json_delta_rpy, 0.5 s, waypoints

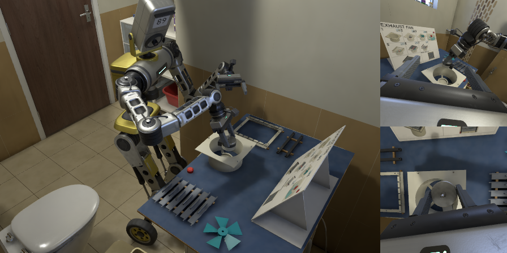R 501 -192 1000, 41 -4 -91, -9 -100 0, 59. L 450 23 1106, 41 -91 -10, -91 -41 -1, 110. Base. Camera 722 -1214 1810, -30 76 -58, 94 35 -1

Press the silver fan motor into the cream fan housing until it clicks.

{"right": {"position": {"x": -20.2, "y": 41.1, "z": -65.2}, "rotation": {"roll": 0.2, "pitch": 0.0, "yaw": -11.2}, "grip": 0.45}, "left": {"position": {"x": -0.3, "y": 0.3, "z": 0.2}}}
